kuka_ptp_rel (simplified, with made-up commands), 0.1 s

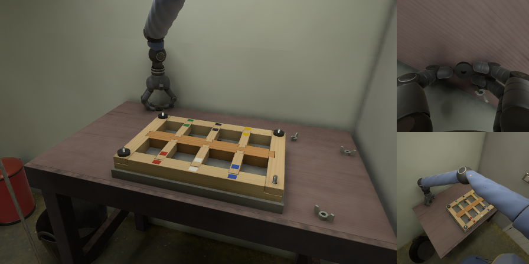R joints 78 18 -112 50 -59 5 16, 980 -209 4, 7 3 -100, -34 94 0, 39, tips 0 -32 159, 15 29 160, -15 29 160. Torso joints 918. Base. Camera -218 -532 499, 89 10 -45, 12 -99 3

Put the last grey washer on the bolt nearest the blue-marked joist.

PTP_REL {A1 -0.06, A2 -0.05, A3 -0.02, A4 -0.17, A5 0.04, A6 0.06, A7 -0.09}
GRIP(29.4)
SET_index({index_x 0.0, index_y -1.3, index_z -0.2})
SET_middle({middle_x 0.0, middle_y -1.3, middle_z 0.0})
